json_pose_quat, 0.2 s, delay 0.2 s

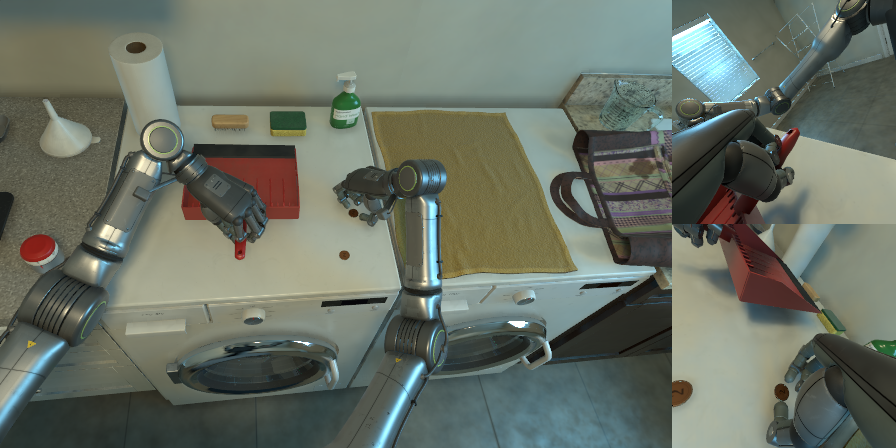R 744 -468 910, 0 0 -100, 74 67 0, 18, tips 20 30 128, 20 80 130, 7 52 88, -12 48 79, -25 46 72. L 638 -199 978, -13 -21 -97, 54 80 -25, 0, tips 19 -52 145, 23 -50 74, 5 -63 141, -15 -73 145, -33 -76 131. Camera 146 -244 1773, 54 -17 -82, -12 -99 12
{"right": {"position": [0.744, -0.468, 0.910], "rotation": [0.002, -0.406, -0.914, 0.000], "gripper": 0.018, "thumb": [0.020, 0.030, 0.128], "index": [0.020, 0.080, 0.130], "middle": [0.007, 0.052, 0.088], "ring": [-0.012, 0.048, 0.079], "little": [-0.025, 0.046, 0.072]}, "left": {"position": [0.638, -0.199, 0.978], "rotation": [0.034, -0.289, -0.949, 0.119], "gripper": 0.000, "thumb": [0.019, -0.052, 0.145], "index": [0.023, -0.050, 0.074], "middle": [0.005, -0.063, 0.141], "ring": [-0.015, -0.073, 0.145], "little": [-0.033, -0.076, 0.131]}}

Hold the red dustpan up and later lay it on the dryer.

{"right": {"position": [0.744, -0.467, 0.905], "rotation": [0.001, -0.406, -0.914, -0.001], "gripper": 0.011, "thumb": [0.021, 0.034, 0.128], "index": [0.021, 0.073, 0.130], "little": [-0.025, 0.046, 0.071]}, "left": {"position": [0.638, -0.199, 0.979], "rotation": [0.029, -0.290, -0.949, 0.118], "thumb": [0.016, -0.056, 0.143], "index": [0.024, -0.050, 0.075], "middle": [0.006, -0.055, 0.135]}}
